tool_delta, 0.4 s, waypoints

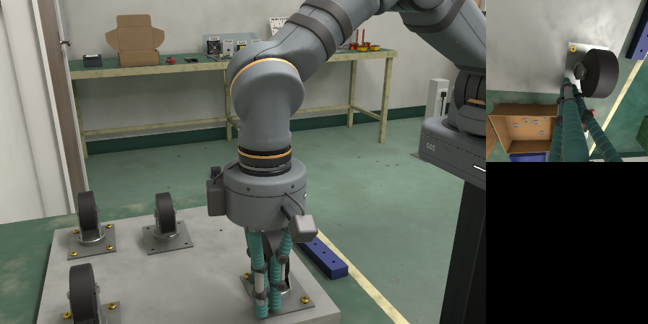R 22 385 474, 0 100 0, 39 0 92, 11. Base. Camera 1215, -1 36 93, 100 2 0

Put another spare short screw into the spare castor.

R500500502500500500489 B500500500
